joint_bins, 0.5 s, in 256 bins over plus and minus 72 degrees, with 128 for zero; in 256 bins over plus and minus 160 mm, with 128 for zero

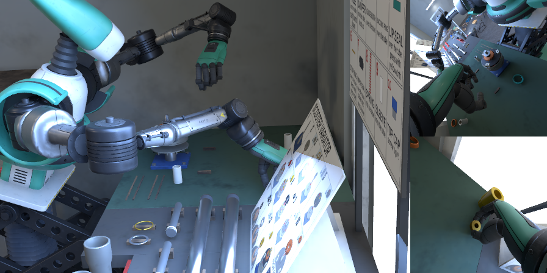R joints 114 46 -96 100 59 -66 63, 650 -146 17, 0 0 -100, 100 -1 0, 22, tips 14 26 125, 24 63 126, 5 63 125, -10 42 56, -22 41 51. L joints 122 65 -80 101 133 -95 -65, 469 217 173, 1 1 -100, 34 94 1, 15, tips 17 -25 106, 17 -68 107, 6 -43 74, -10 -40 66, -22 -39 59. Torso joints 93. Base. Camera 623 -1530 626, -9 94 -32, 99 7 -7

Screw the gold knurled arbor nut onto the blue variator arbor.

137 134 133 140 149 134 95 20 128 128 128 128 128 128 128 128 128 128 128 128 128 128 128 128 128 128 128 128 128 128 40 128 128 128 128 128 128 128 128 128 128 128 128 128 128 128 128 128 128 128
